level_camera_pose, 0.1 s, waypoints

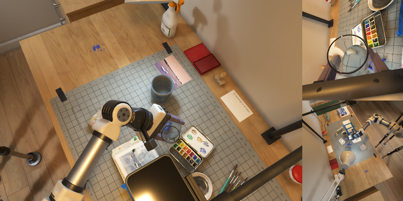R 111 672 182, 78 63 -3, -51 60 -61, 63. Camera 798, 5 92 39, 100 -5 0
R528668295578563497449560439063

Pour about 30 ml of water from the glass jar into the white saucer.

R541672282577563492441567454053
